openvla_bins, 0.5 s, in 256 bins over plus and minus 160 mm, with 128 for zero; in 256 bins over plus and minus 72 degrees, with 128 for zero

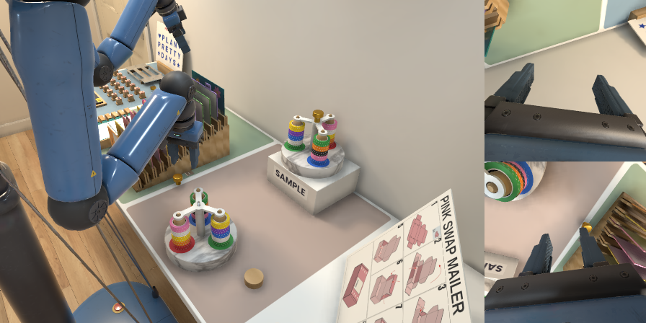R -151 -4 965, -4 71 71, -96 -21 16, 45. L -206 -423 1282, 27 52 81, -26 -77 58, 94. Base. Camera 1573, 1 -81 -58

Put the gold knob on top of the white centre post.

117 120 148 131 100 105 141 128 128 128 128 128 128 255 128 128 128
